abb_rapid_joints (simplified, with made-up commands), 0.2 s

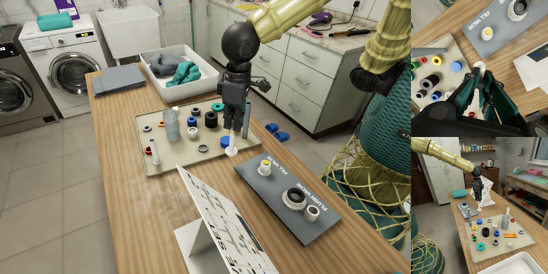R joints 154 -8 -19 98 17 -60 37, 732 -328 197, 1 -1 -100, 86 50 0, 11. Torso joints 457. Camera 1102 39 612, -43 -60 -67, -79 61 -3
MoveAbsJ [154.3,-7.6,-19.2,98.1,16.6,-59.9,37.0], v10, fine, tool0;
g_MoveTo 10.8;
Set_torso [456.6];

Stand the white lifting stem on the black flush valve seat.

MoveAbsJ [156.3,-11.0,-16.2,100.3,18.5,-60.2,39.4], v300, fine, tool0;
g_MoveTo 0.0;
